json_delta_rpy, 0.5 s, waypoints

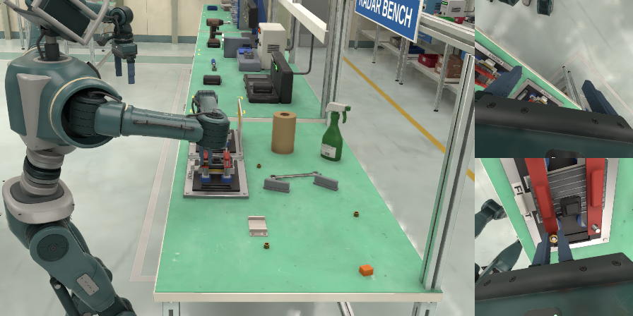R 462 -92 944, 0 0 -100, 87 -49 1, 13. L 328 257 1162, 0 0 -100, 0 100 0, 110. Base. Camera -308 -1458 1619, 50 77 -39, 84 -54 3

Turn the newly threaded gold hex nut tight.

{"right": {"rotation": {"roll": 0.6, "pitch": -0.1, "yaw": -60.3}, "grip": 0.00}, "left": {"position": {"x": -0.1, "y": -0.3, "z": 0.1}}}
